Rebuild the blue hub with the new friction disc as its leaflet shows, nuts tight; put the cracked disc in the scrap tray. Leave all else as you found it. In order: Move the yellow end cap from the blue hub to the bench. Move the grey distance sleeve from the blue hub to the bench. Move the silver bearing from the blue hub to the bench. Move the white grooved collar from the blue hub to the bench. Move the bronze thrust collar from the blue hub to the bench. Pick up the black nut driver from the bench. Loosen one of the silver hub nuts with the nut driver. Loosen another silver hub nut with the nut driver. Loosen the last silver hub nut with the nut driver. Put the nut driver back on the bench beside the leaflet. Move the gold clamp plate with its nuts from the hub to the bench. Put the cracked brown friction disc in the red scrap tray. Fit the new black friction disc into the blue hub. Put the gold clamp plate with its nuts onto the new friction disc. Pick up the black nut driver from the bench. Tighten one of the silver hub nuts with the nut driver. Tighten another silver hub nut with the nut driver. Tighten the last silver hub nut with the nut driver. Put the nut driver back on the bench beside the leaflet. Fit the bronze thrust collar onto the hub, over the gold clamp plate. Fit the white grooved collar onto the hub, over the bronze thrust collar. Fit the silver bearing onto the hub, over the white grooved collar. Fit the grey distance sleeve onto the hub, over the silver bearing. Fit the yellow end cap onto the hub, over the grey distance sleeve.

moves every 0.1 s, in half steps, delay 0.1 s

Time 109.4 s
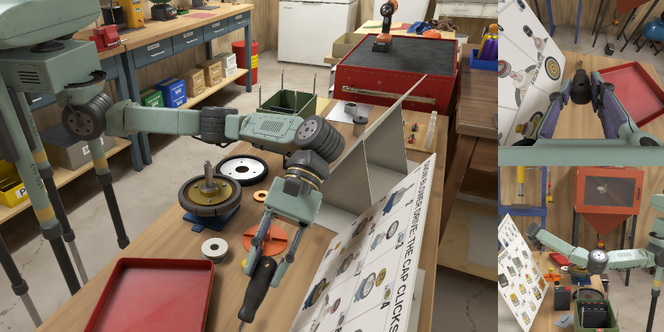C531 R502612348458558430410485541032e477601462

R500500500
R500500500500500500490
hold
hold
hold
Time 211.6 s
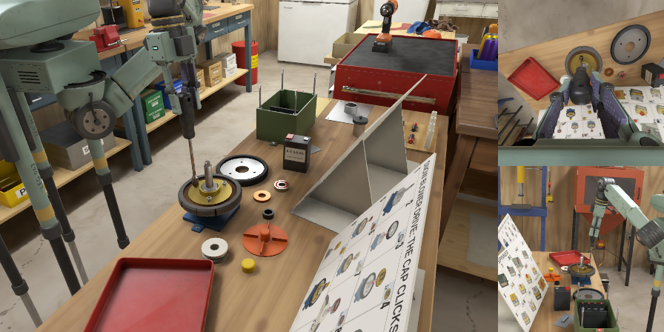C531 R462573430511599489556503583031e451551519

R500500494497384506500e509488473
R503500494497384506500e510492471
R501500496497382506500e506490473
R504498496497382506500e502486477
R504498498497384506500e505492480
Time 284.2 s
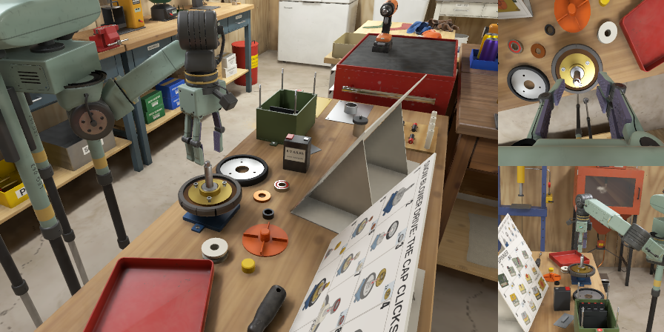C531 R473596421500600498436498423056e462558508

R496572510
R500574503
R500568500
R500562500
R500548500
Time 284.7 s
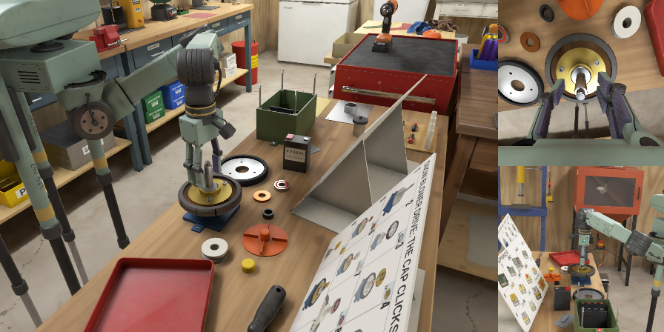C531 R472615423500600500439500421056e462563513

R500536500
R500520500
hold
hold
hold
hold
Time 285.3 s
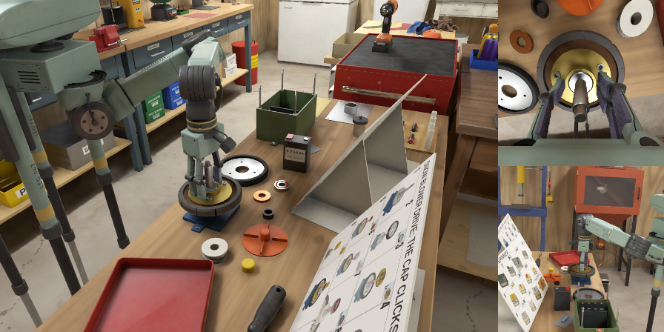C531 R472621423500600500439500421056e464566513

R500500500500500500460
R500500500500500500460
R500500500500500500460
R500500500501500501460
R500500500501500501490
R500500500500500500490
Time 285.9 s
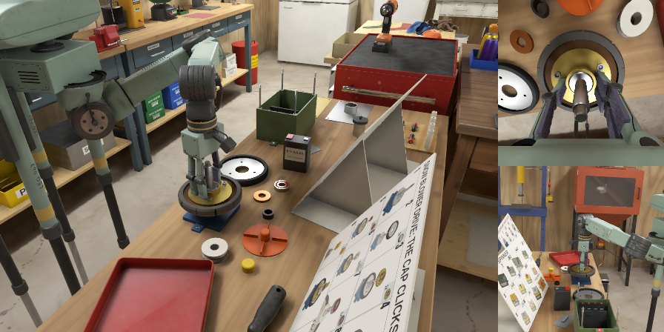C531 R472621423500600500439500421049e464566513

R500498500500500500490
R500494500
R500490500
R500486500
R500486500
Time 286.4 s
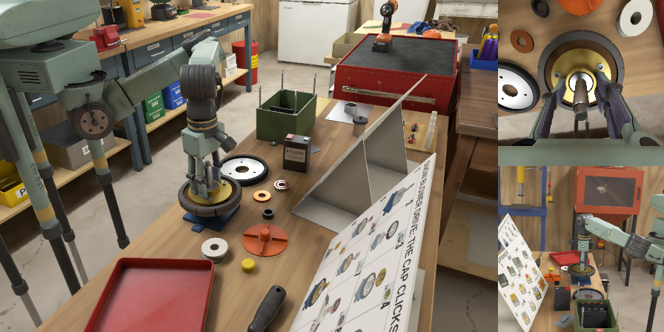C531 R472620423500600501438500421049e464566513

R500486500
R500484500
hold
hold
hold
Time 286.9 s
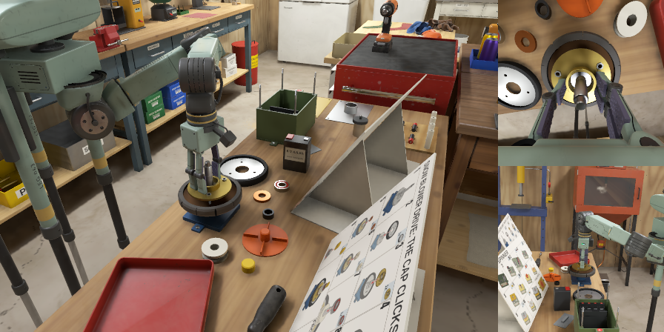C531 R472617423500600500439500421049e463565513

hold
R500478500
R500456500
R500438500
R500430500
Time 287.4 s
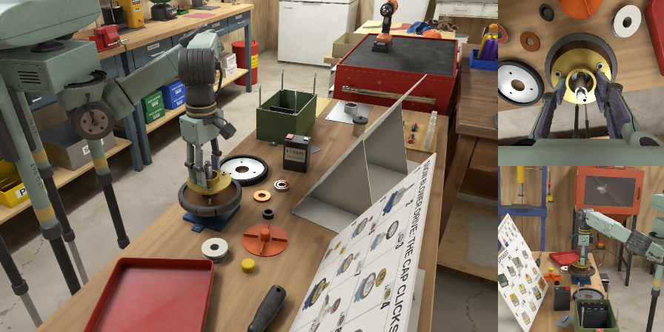C531 R472611423500600500438500421049e462563513

R500426500
R496428496
R481444480
R465466461e515496460
R453496447e530516449
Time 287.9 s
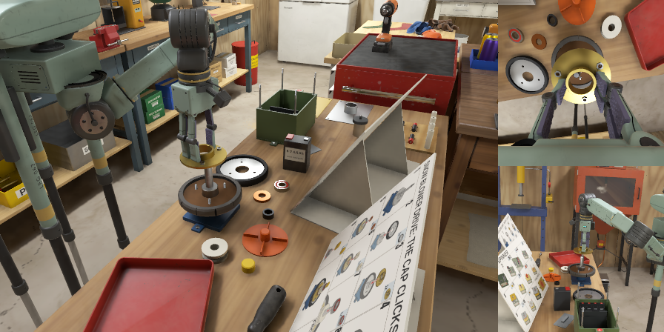C531 R469594421500600500439500421049e460555509

R448520442e524510449
R442530439e519504447
R443532441e527522441
R446540443e528528439
R452550449
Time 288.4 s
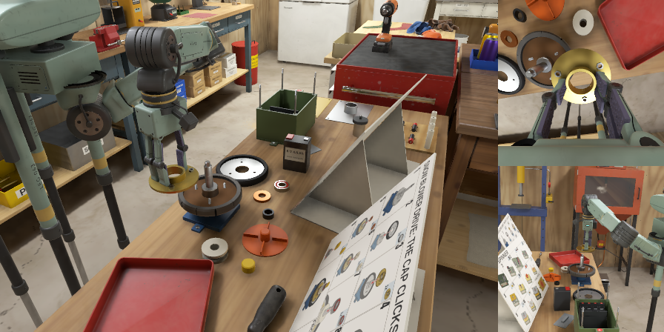C531 R454601405500600501438500421049e467558494

R464562462
R476574476
R488584489
R497582497
R500574500
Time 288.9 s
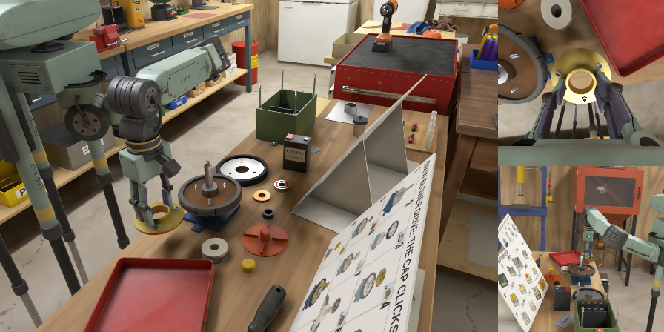C531 R447621397500600501439501421049e471564484

R500562500
R500546500
R499536501
R500526503e506516503
R500516500e506516500
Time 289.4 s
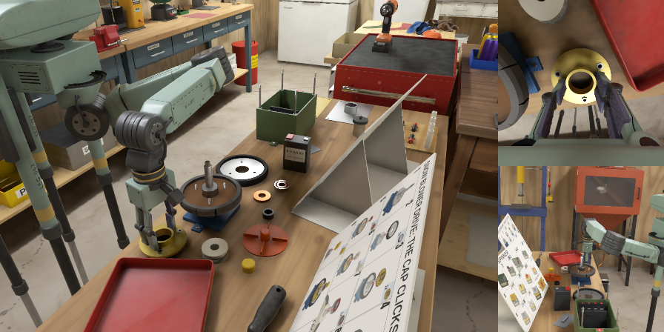C531 R447635397500600500438500421049e473570483

R500508500e503508500
hold
hold
hold
hold
R500500500500500500510
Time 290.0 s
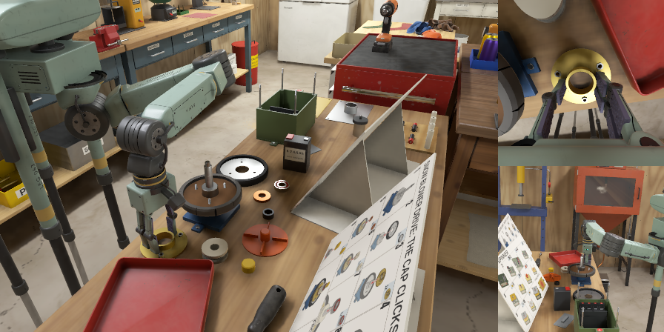C531 R447637397500600500438500421049e474573483

R500500500500500500508
hold
hold
R500486500
R500464500
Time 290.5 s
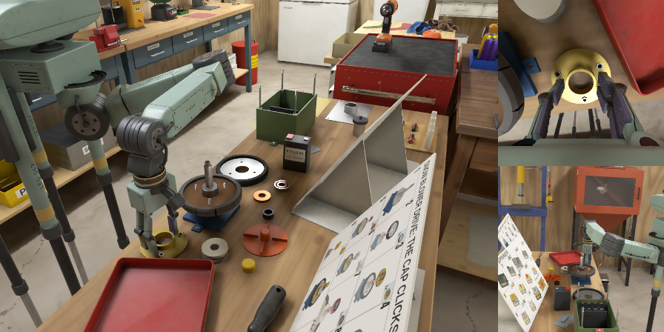C531 R447637397500600500438500421057e474573483

R501438501500496500500
R500420500500488500500
R500408500500482500500e490474499
R500398503500476500500e494484495
R511404518500470500500e489476512
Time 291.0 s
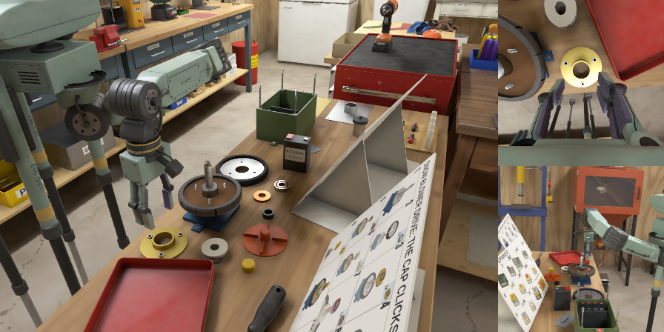C531 R447617397500600500447500415057e471566484

R525416541500468500500e481468539
R537436566501466501500e478476566
R548462584501464501500e476490586
R556480591501464501500e475502593
R557488595503466500500e471508592
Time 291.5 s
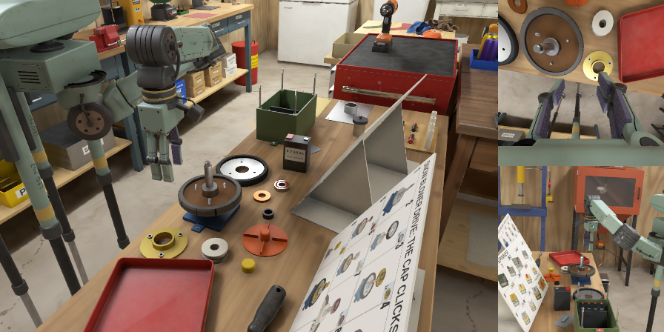C531 R456599413500600499475499403057e467560498

R554490595501468499500e463504588
R553494594501470499500e455498586
R546508580501476499500
R537534560503482500500
R522558536501490501500
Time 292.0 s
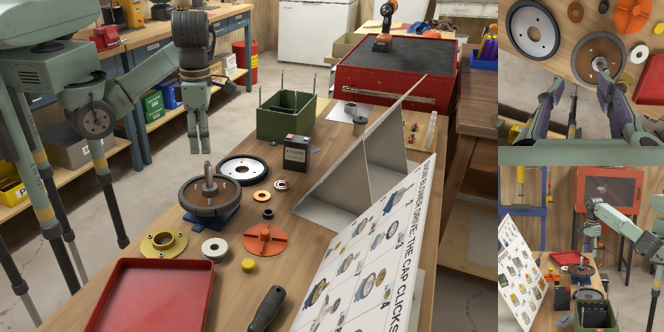C531 R470599436500600499502499400057e457562521

R509568514500496500500
R503572503
R499570499
R499560499
R500546500
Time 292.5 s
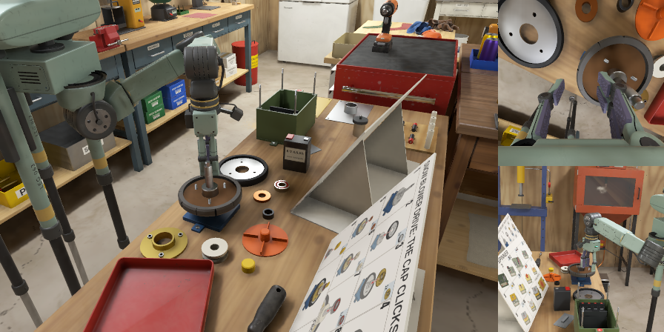C531 R472618439500600500505500400057e457570527

R500528500
R500512500
hold
hold
hold
R500500500500500500460
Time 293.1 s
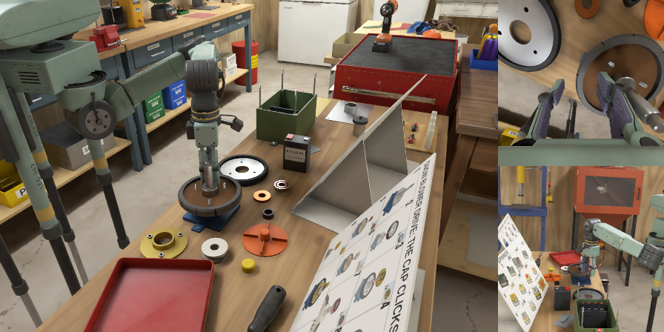C531 R472623439500600500505500400057e457573528

R500500500500500500460
R500500500500500500460
R500500500500500500460
R500500500500500500460
R500500500500500500465
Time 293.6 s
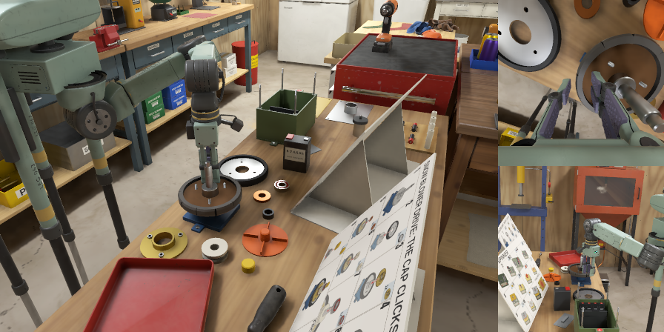C531 R472623439500600500505500400030e457573528

hold
hold
hold
hold
R500492500
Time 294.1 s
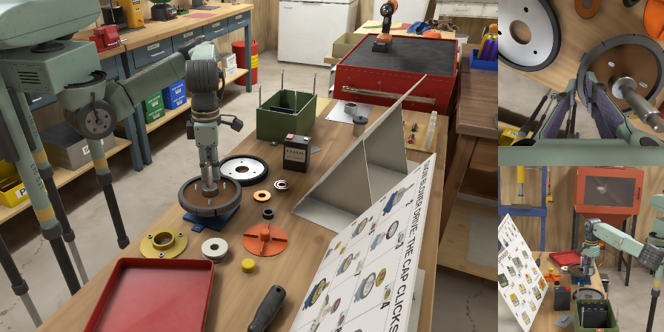C531 R472623439500600500505500400015e457573528

R500478500
R500466500500500500500
R500462500
R500454500e498486496
R500440500e498482493
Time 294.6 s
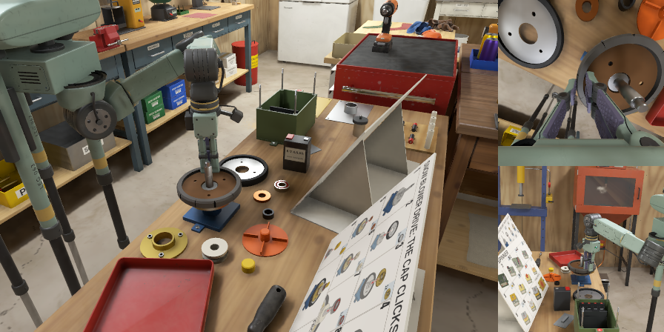C531 R472616440500600500505500400015e457570527

R499430499
R500424500
R501422496
R499426486500504500500
R495446461500512500500
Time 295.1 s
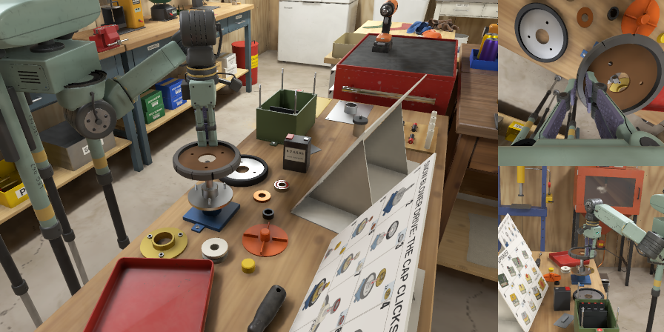C531 R472596439500600500505500400015e455562524

R489482425500520500500
R488510400499526499500
R487524392499532499500
R487528392497536500500e543514404
R489530390497536500500e540522402
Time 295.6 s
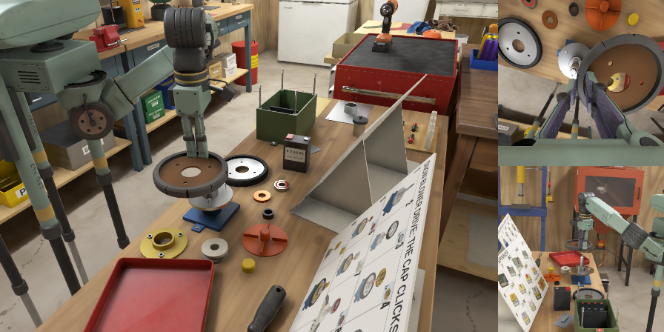C531 R469595416500600502481502402015e463557505

R490530391497536500500
R490528389497538500500
R490528391496538499500
R489530390496538499500
R489536393497534500500
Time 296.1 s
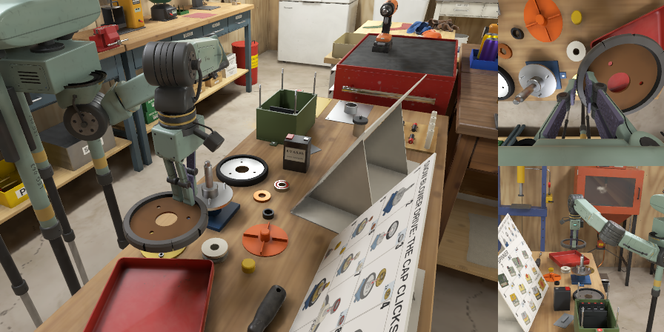C531 R466603387500600501449501414015e470562477

R491548400497532500500
R493562421497530500500
R499576448497526500500
R501574472497518500500
R502560489497512500500
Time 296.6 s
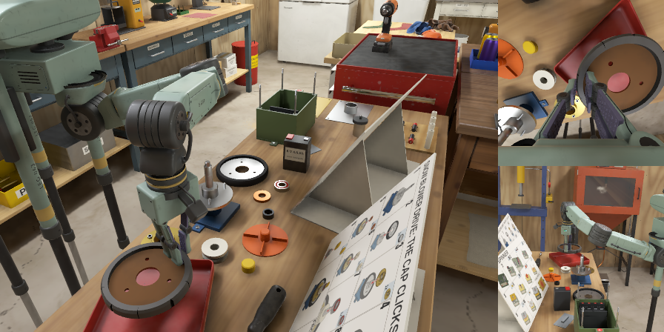C531 R464619366500600501428501431015e471570455

R503538497
R503516500
hold
hold
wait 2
R500500503499502501500
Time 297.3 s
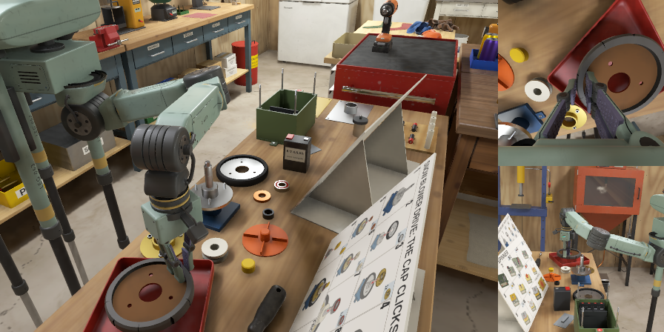C531 R465626365500600500425501433015e472574454

R503502506
R505504507499500501500
R504506504
R503508503
R501510501
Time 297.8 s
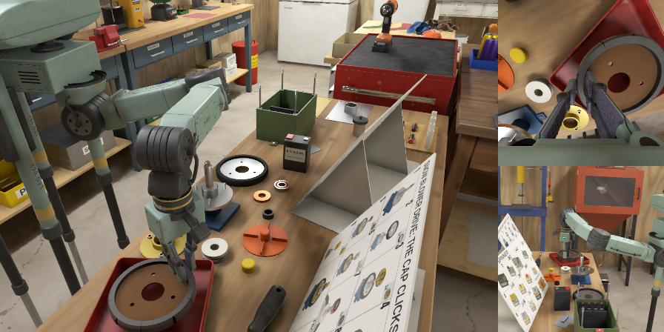C531 R466627366500600500425500434015e473575456

R500508500
R500508500
R500508500
R500508500
R500508500
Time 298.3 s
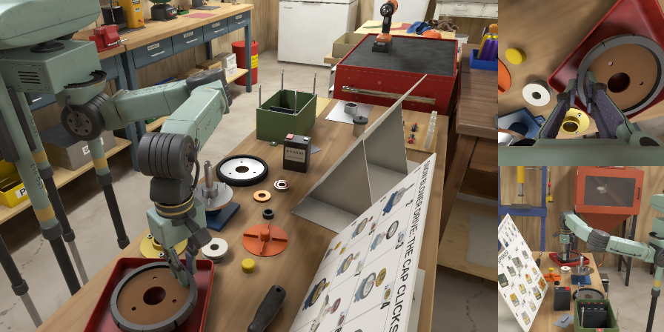C531 R466630366500600500425500434015e473576456

R500508500
R500508500
R500508500
R499508501
R499510501
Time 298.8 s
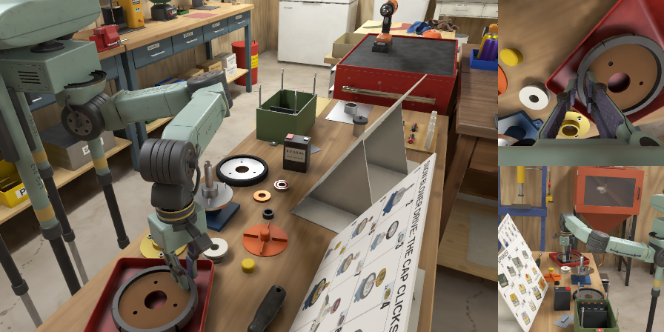C531 R466633366500600500425500434015e473578456

R500510500
R499506499
hold
hold
R500498500500500500517
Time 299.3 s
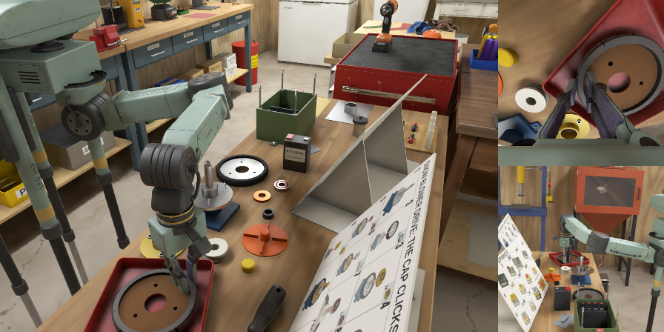C531 R465635366500600500425500434015e474579456

R500500500
hold
hold
hold
R501484501
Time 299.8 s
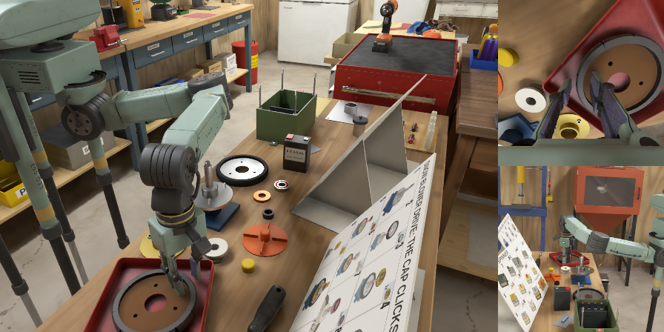C531 R465635366500600500425500434032e474579456

R500460500
R500438500
R500428500
R500422500
R500424500e488472489
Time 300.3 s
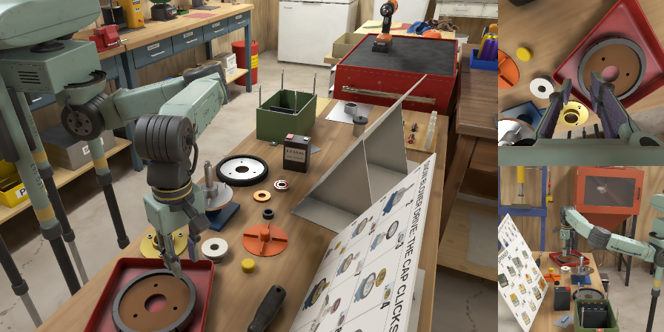C531 R466621366500600500425500434032e472573456

R503424508
R507430519
R517440547
R528464579500502500500
R535478599
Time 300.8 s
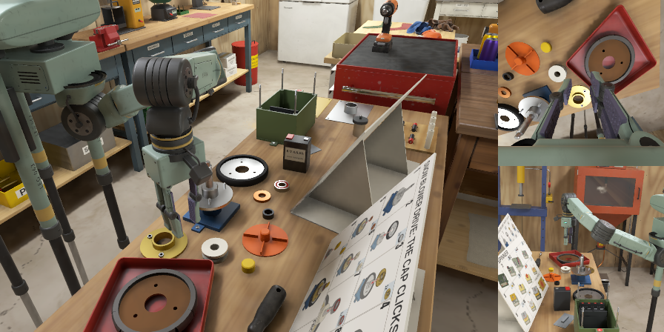C531 R468602374500600499425500434032e470565459

R536486603501504501500
R536490606
R538492607503502500500
R538492607501502499500
R536490606500504500500e490518591
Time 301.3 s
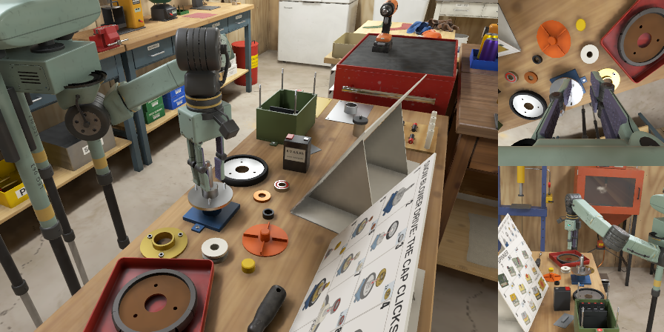C531 R478599402500600500423500436032e471565485

R536490606501504501500e484514586
R538492604501504501500e469488585
R536490603501504501500e463488585
R535490604
R536490606501504501500e458496576
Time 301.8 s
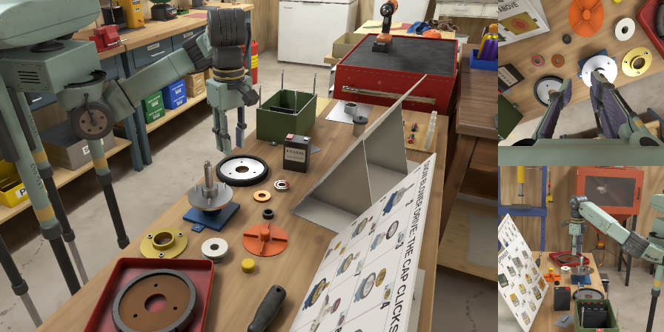C531 R488596431500600499421500439032e465565510

R538490604e451484569
R536488606501504499500
R536490606e460504556
R538494604500502500500e453490552
R536496603501504501500e454490545
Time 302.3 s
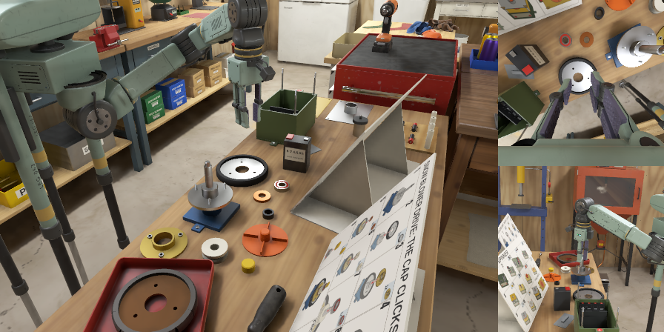C531 R498593459500600499419500441032e453565529

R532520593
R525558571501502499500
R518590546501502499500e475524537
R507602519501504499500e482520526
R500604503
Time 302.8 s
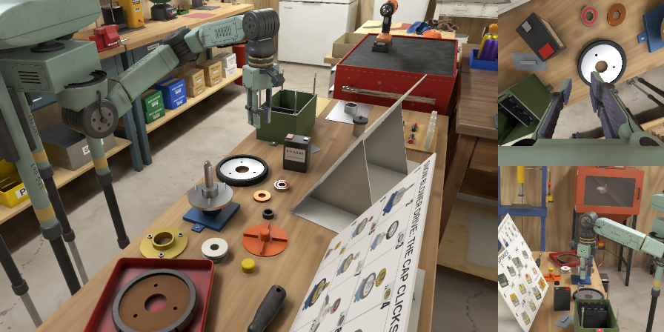C531 R505607479500600500418500443032e444569540

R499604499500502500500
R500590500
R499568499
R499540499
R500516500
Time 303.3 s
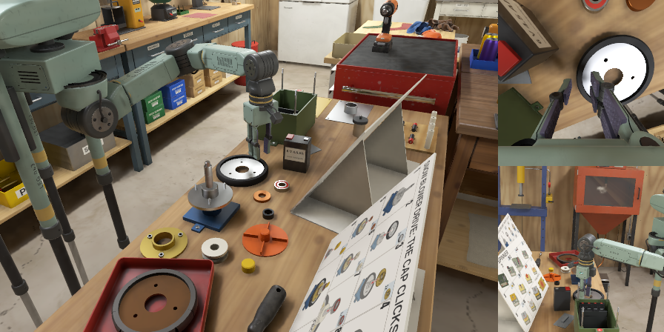C531 R504630478500600500417500445032e444579544

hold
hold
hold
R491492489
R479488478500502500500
